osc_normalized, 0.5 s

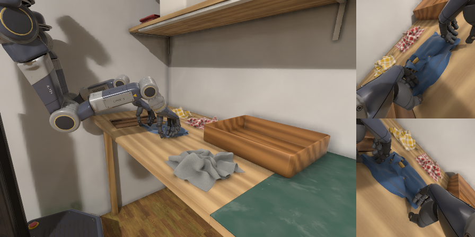R 539 -164 780, -5 -2 -100, 92 39 -5, 26, tips 15 27 124, 21 67 125, 4 67 125, -12 68 122, -27 70 109. L 509 28 779, -5 0 -100, -99 11 5, 30, tips 15 -24 124, 21 -70 126, 4 -69 125, -12 -69 121, -27 -71 110. Base. Camera 226 -893 1070, 44 86 -27, 89 -46 1

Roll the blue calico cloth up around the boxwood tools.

[0.000, 0.000, -0.013, 0.000, 0.000, 0.000, 0.46, 0.000, 0.000, 0.000, 0.000, 0.000, 0.000, 0.000, 0.000, 0.000, 0.000, 0.000, 0.000, 0.000, 0.000, 0.000, -0.003, -0.003, -0.014, 0.000, -0.001, 0.007, 0.37, 0.000, 0.000, 0.000, 0.000, 0.000, 0.000, 0.000, 0.000, 0.000, 0.000, 0.000, 0.000, 0.000, 0.000, 0.000, 0.000, 0.000, 0.000]
